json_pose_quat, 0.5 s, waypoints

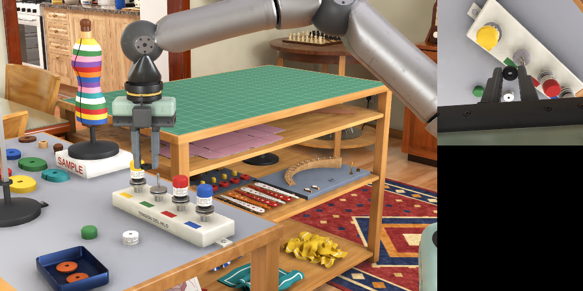R 647 80 110, 1 0 -100, -97 -26 -1, 22. Base. Camera 207 1084 465, 27 -92 -29, -96 -28 0
{"arm": {"position": [0.647, 0.080, 0.110], "rotation": [0.002, -0.794, 0.608, -0.004], "gripper": 0.022}, "base": [0.000, 0.000, 0.000]}

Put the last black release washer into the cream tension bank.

{"arm": {"position": [0.628, 0.071, 0.104], "rotation": [0.000, -0.794, 0.608, -0.001], "gripper": 0.000}}
